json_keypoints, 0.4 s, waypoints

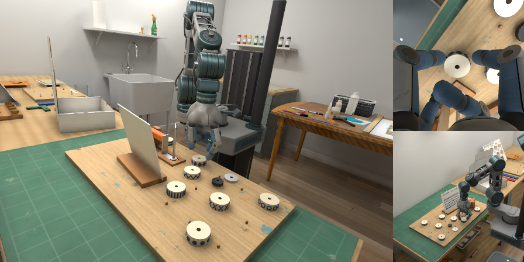R 377 207 69, 0 0 -100, 99 -11 0, 0, tips 0 -40 157, 41 0 158, 0 -23 102, -41 0 157. Base. Camera 889 626 374, -71 -61 -34, -68 73 10
{"arm": {"points": [377.5, 207.3, 189.1, 367.5, 208.0, 69.1, 387.4, 205.8, 69.1], "thumb": [0.0, -39.7, 157.4], "index": [40.9, 0.0, 157.5], "middle": [0.0, -22.5, 102.1], "ring": [-41.4, 0.0, 157.3]}, "base": [0.0, 0.0, 0.000]}

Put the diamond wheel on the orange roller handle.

{"arm": {"points": [377.5, 207.4, 189.1, 363.8, 208.4, 69.1, 391.2, 205.4, 69.1], "thumb": [0.0, -40.5, 157.4], "index": [40.8, 0.0, 157.6], "middle": [0.0, -13.4, 120.4], "ring": [-41.2, 0.0, 157.4]}, "base": [0.2, 0.0, 0.001]}
